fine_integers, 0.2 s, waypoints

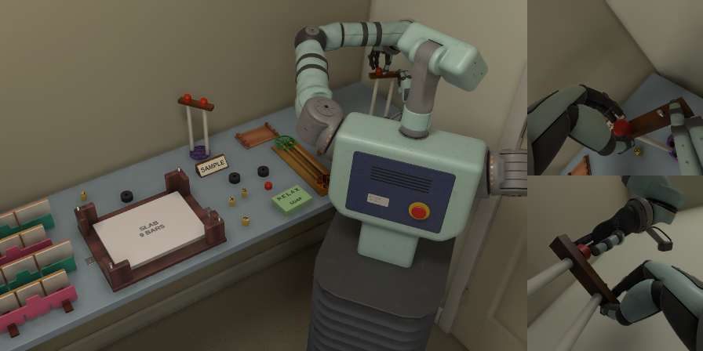R 616 122 198, 90 45 0, 0 0 100, 2, tips 13 29 104, 14 48 106, 5 38 53. L 580 185 224, 1 0 -100, -62 -78 -1, 31, tips 13 -17 105, 20 -61 105, 6 -61 105. Base. Camera -1104 -79 1221, 70 28 -66, 37 -93 0
61609,12227,19811,9533,15430,15373,165,1260,2851,10406,1385,4754,10595,549,3798,5255,58026,18499,22374,-29596,10367,-72,3109,1292,-1750,10451,2039,-6139,10511,552,-6098,10515,0,0,0

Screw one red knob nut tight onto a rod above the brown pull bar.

61627,12235,19735,9525,15446,15353,0,1477,5750,9004,2035,1254,8376,548,3799,5244,58037,18516,22354,-29593,10375,-51,1244,1292,-2950,10451,2039,-5039,10511,552,-4998,10515,4,-7,-2
